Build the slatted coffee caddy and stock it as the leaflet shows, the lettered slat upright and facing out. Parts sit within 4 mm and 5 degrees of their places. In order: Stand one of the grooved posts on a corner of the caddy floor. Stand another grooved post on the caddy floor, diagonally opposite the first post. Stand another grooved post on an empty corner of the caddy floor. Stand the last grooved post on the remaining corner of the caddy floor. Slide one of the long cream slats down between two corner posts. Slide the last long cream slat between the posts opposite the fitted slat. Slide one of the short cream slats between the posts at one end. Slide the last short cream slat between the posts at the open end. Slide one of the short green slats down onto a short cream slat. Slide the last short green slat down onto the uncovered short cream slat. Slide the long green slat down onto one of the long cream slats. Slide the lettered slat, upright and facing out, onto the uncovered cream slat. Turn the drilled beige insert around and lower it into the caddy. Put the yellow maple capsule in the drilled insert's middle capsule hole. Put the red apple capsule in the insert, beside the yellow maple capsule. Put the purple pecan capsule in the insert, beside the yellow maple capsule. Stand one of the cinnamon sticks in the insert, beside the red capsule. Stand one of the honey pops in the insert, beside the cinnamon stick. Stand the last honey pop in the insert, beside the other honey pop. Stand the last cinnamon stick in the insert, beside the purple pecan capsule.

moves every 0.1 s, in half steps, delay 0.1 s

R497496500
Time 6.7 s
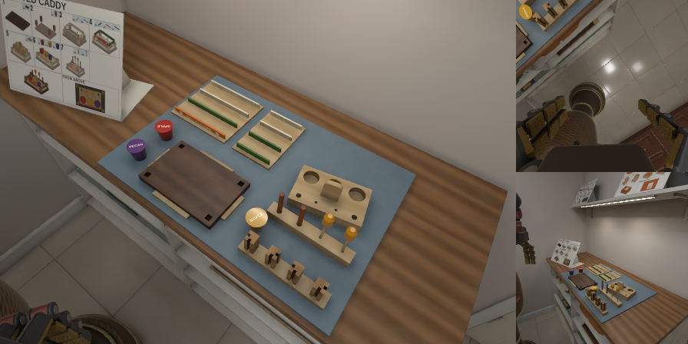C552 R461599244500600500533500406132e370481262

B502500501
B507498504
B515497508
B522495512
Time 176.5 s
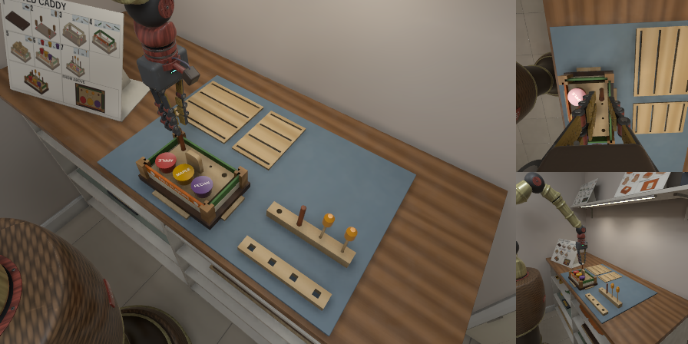C552 R457636386500600500559500581024e417495321

R548484463
R572492452500500500504
R589496437
R598496429
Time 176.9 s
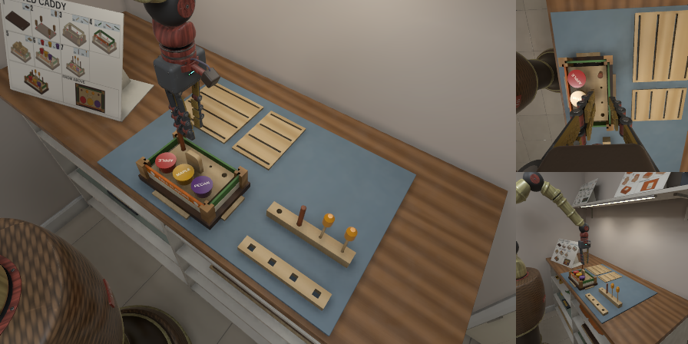C552 R469633378499600500559501581028e420494317

R601496427
R601496427499500499504
R601498427
R601498427
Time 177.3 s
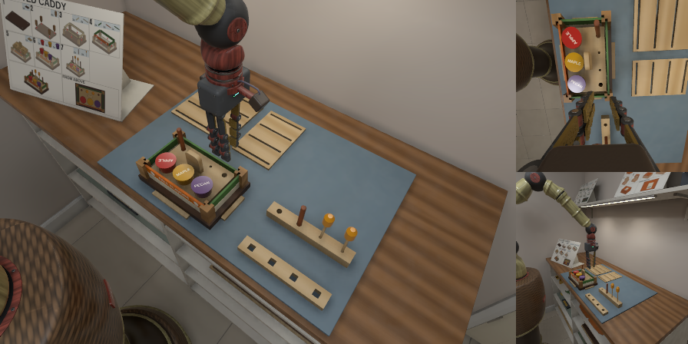C552 R491633362498600500559501581032e429495312

R604498427
R604498427500500497503
R602498425
R601496427
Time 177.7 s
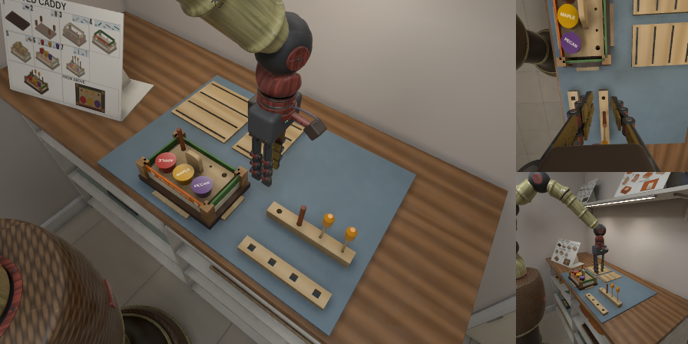C552 R513634347499600501559500581035e440498307

R599496428
R595498432497500497503
R580498442
R561498457
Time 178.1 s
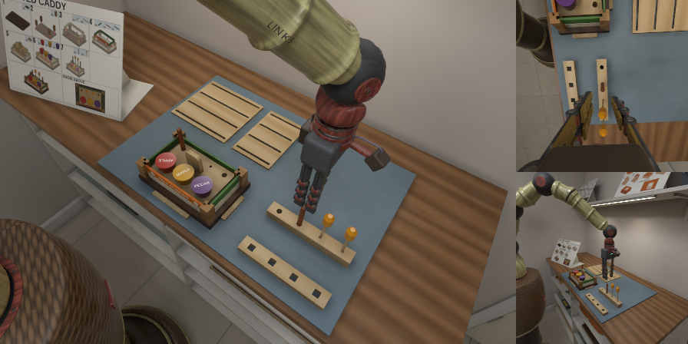C552 R534634333499600500559501581038e452503302

R536496474
R518496487
hold
hold
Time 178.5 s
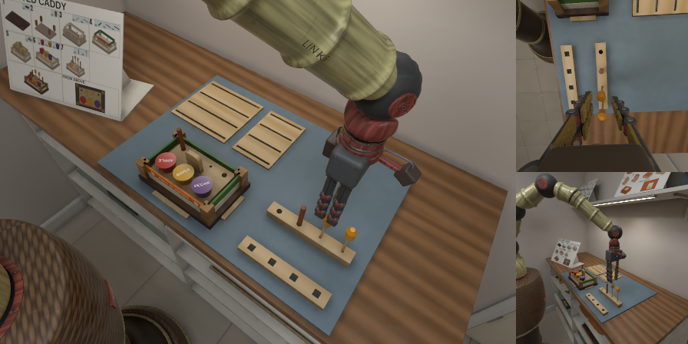C552 R541634327499600500559500581038e457506300

hold
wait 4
R497496500
hold
hold
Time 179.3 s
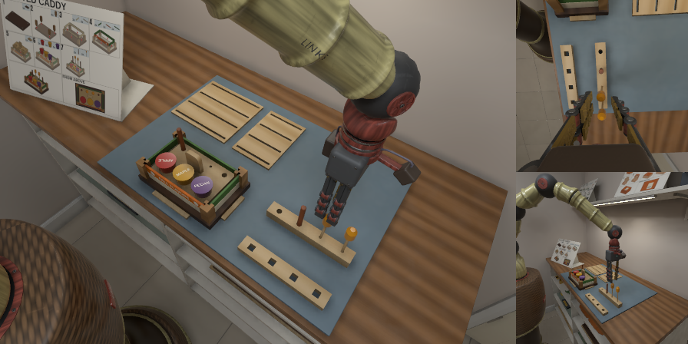C552 R541634328500600500559500581038e457506300

hold
R498506494506500500500
R498520491508500501500
R498536491
R499544496
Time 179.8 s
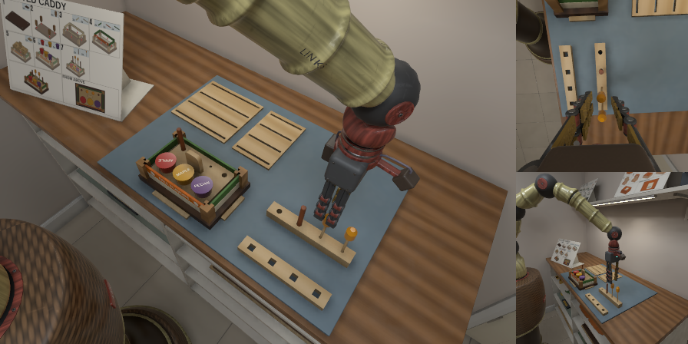C552 R541636327499600503559498581038e458507299

R500540500
R499526501500500500474
R497510500
hold
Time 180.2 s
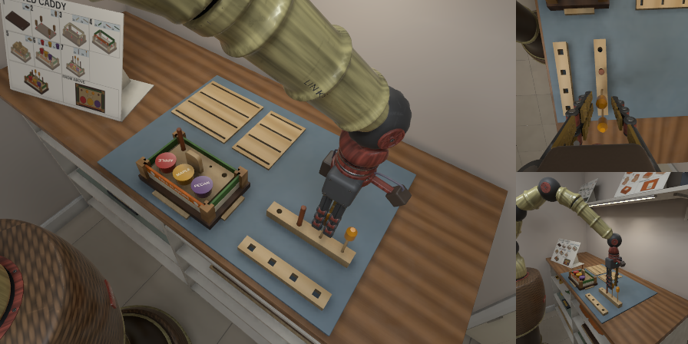C552 R542645327499600503559498581038e462511300

hold
hold
hold
hold
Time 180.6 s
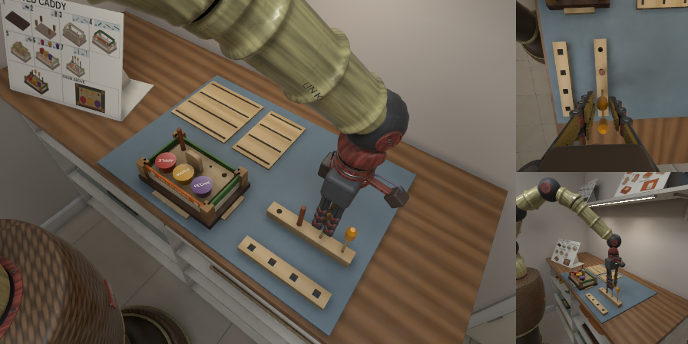C552 R541645327499600503559498581025e462511300

hold
hold
hold
R499496499
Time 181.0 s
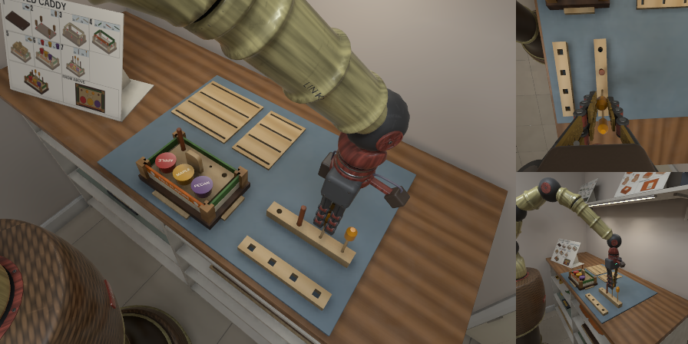C552 R541645327499600503559498581020e462511300

R499490499
R499478499
R496454498
R496430498
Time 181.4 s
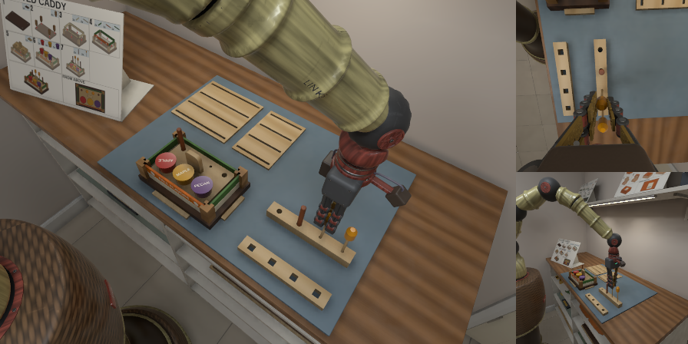C552 R541643327499600503559498581020e461510300

R497414500
R496410501
R485414508
R471428518
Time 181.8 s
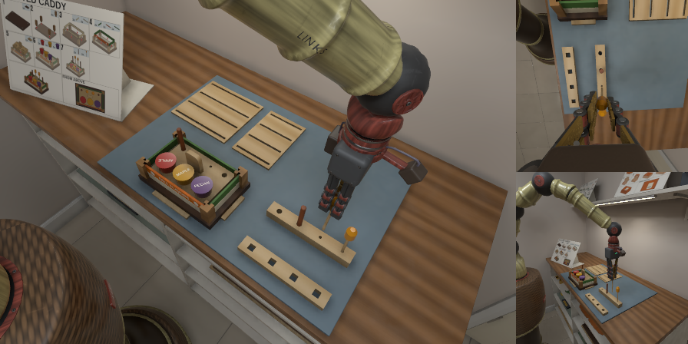C552 R541627327500600503559497581020e454503298

R447450537
R423474552
R404490564499500501500
R395494569
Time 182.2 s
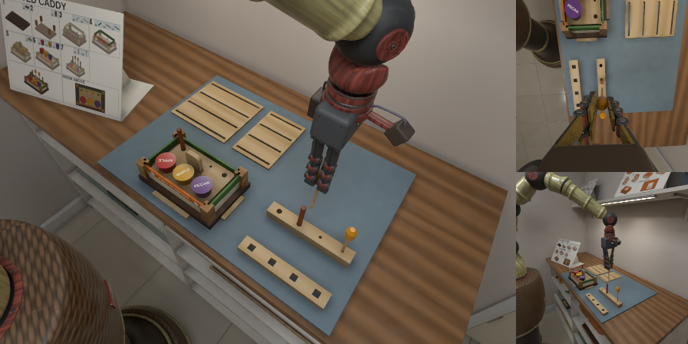C552 R531616334500600503559498581020e444496299

R394496570499500501500
R395496569
R397496570
R395498569501500501500
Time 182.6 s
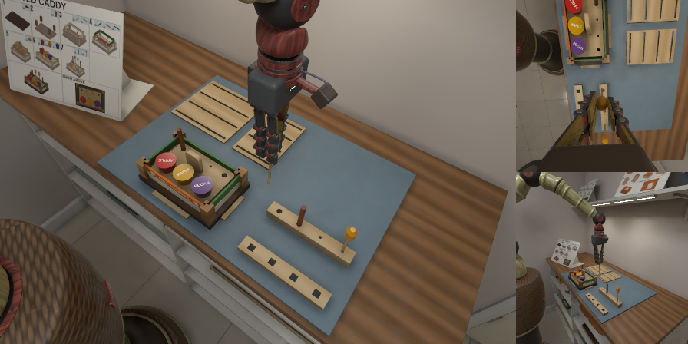C552 R508616350500600501559499581020e431491302

R395502569
R395508569500500503500
R398522569
R403540565
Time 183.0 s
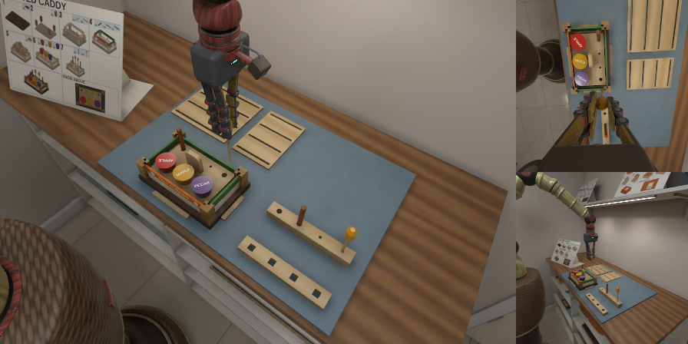C552 R486617365500600500559500581020e421489306

R417550555501500501500
R434550540
R460536525501500501500
R481518509
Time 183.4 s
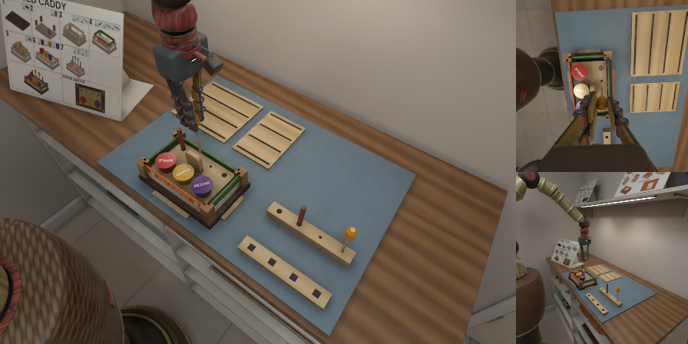C552 R468627378500600499559500581020e418491313

R494506500
hold
R499498499
R500498500
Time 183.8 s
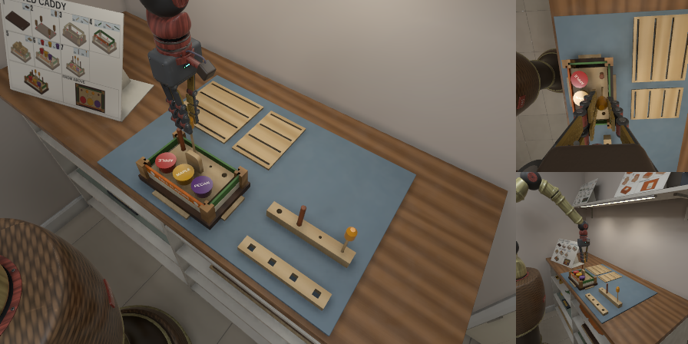C552 R465630379499600500559500581020e418492314

hold
hold
hold
hold
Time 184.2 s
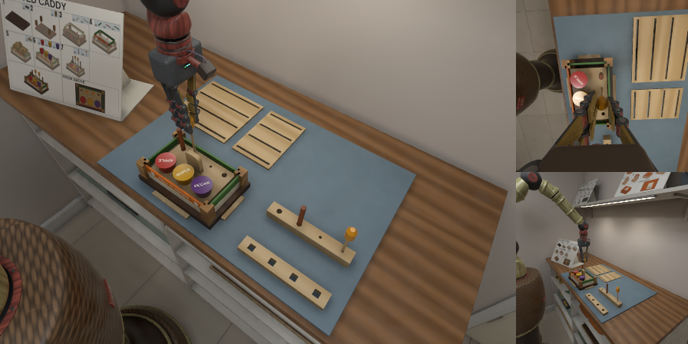C552 R466630380500600500559500581020e418492315

R500496494
R500496494
hold
R499496496
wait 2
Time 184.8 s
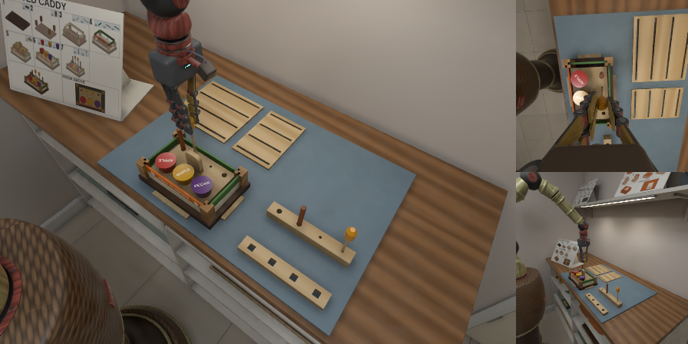C552 R466630379500600500559500581020e418492315

R499504499
R500512500499500501500
R499512499
R499508499
R497508497
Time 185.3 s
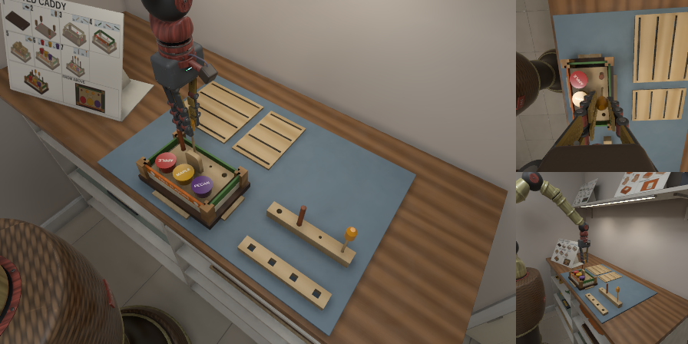C552 R466632380499600499559502581020e419493316

R499508496
R499504496
hold
hold
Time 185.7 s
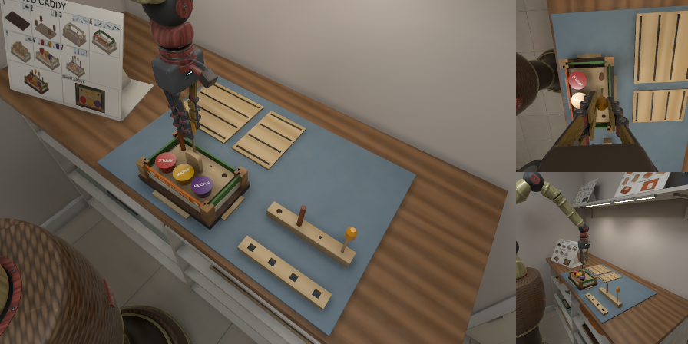C552 R466634379499600499559501581020e420494317

hold
R499504499499500499500
R499512501496500498500
R499516501494500500500
R499516501
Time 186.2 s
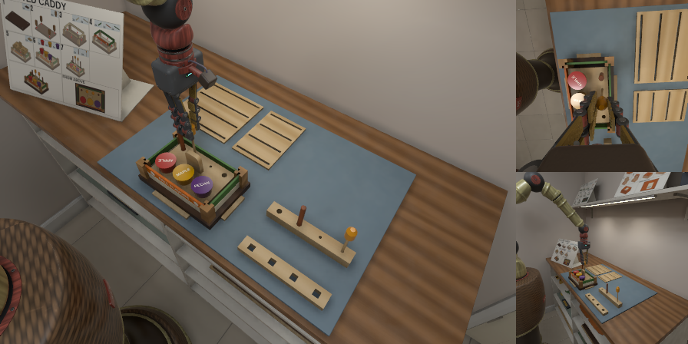C552 R465636380500600498559502581020e420495319

R499510499499500499500
R499504499
hold
hold
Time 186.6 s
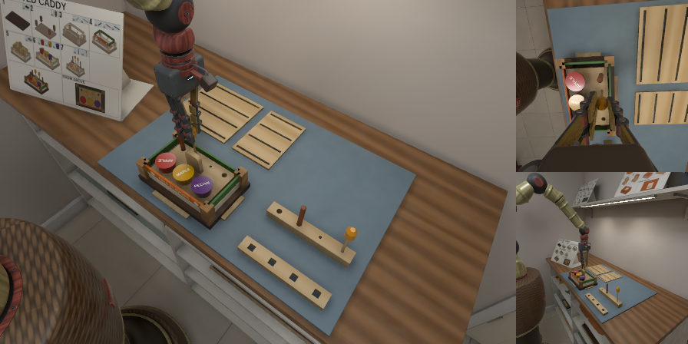C552 R465639380500600496559504581020e421496321

hold
R500498497
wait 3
R500500497500500500516
hold
hold
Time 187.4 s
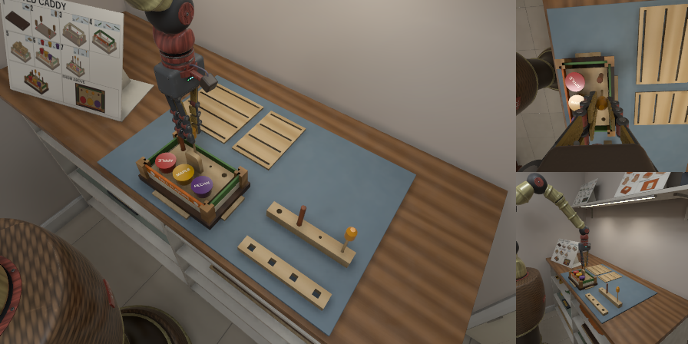C552 R465639380500600495559504581020e421497321

hold
hold
hold
hold
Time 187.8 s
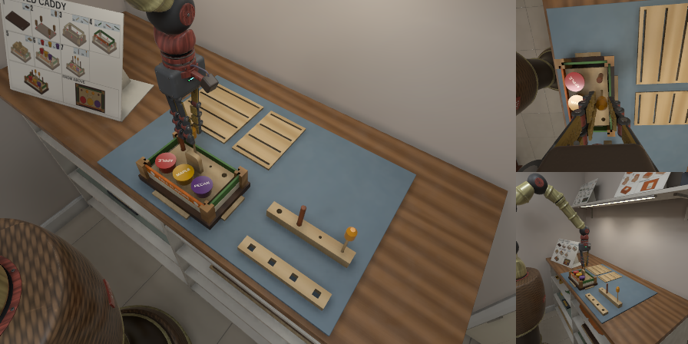C552 R466639381500600495559504580027e422497322

R497494497
R497490497
R500482497
R500468497
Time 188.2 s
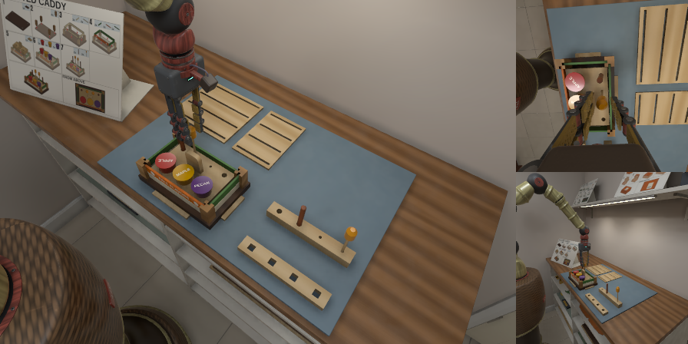C552 R465639381500600495559504581036e421497321

R500452497
R499452499
R500468497
R506486492
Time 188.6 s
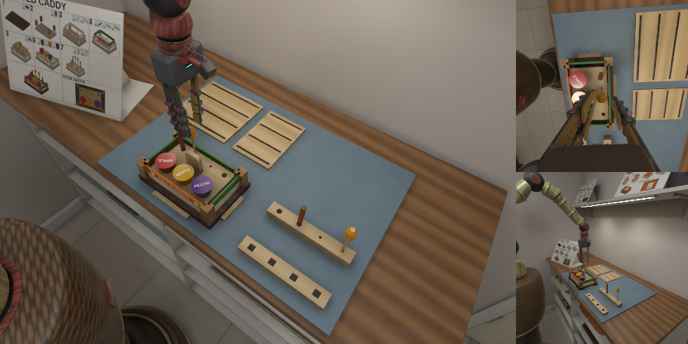C552 R466631381500600496559503581036e419493318

R521494484
R540496470
R564496451
R583496437503500500500
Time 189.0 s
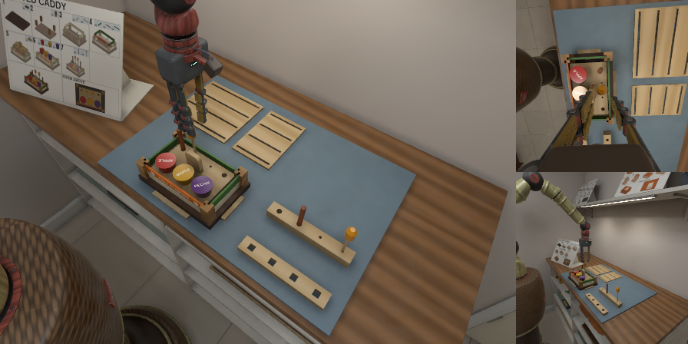C552 R470629378500600495559504581036e420493316

R595498429
R599498425
R602496425
R605496426500500497500
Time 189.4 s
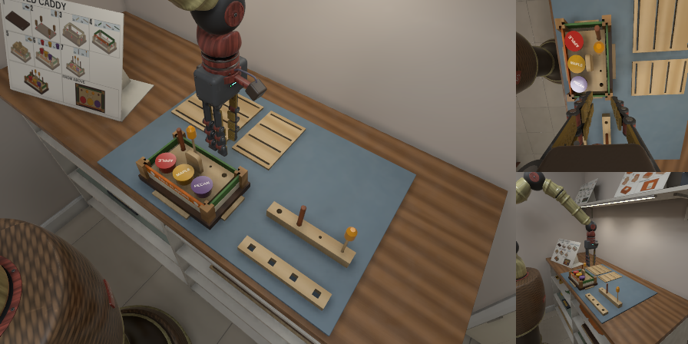C552 R490630363499600497559503581036e429494311

R604498424
R604496424500500497500
R604496424
R604498424501500499500
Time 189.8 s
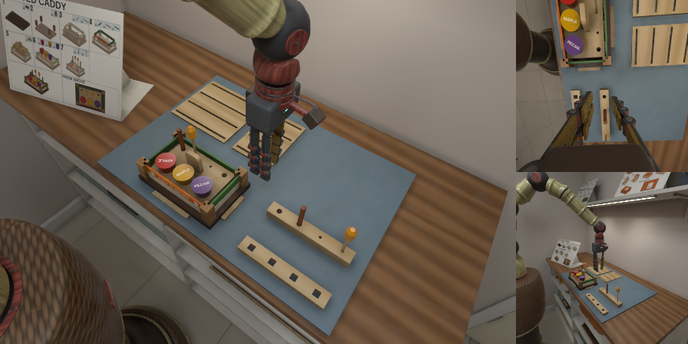C552 R512629348499600498559502581036e440497306

R604498424
R602496425500500497500
R601496429
R590502436500500497500
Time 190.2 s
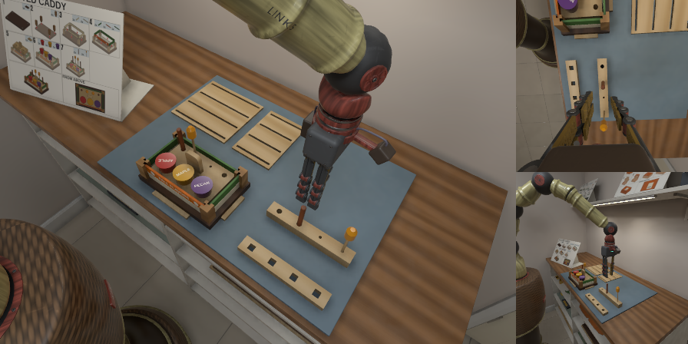C552 R535630332499600499559501581036e452503301

R573512446
R550516463
R525516480
R507510493
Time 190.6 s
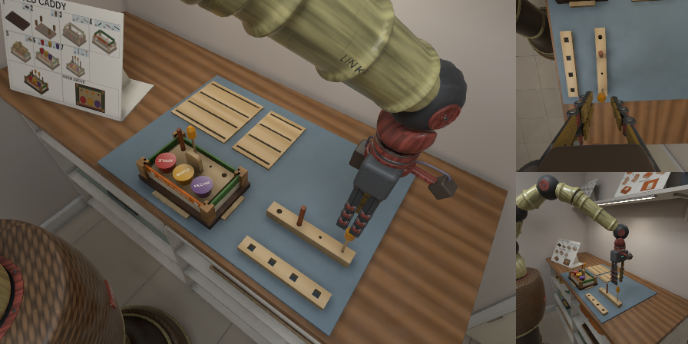C552 R551632320499600500559501581036e463509297

hold
hold
hold
hold
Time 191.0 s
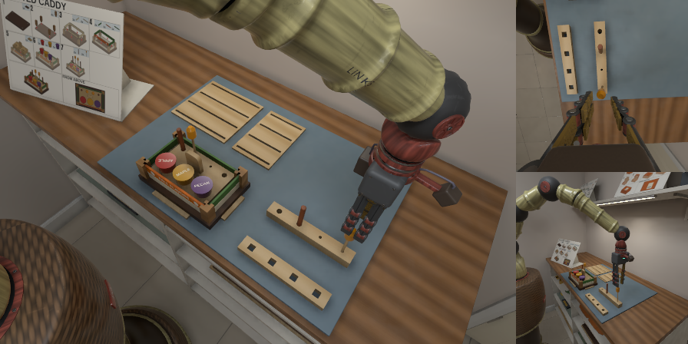C552 R553634319500600500559501581036e464510297

R499496501
R497496503
hold
hold
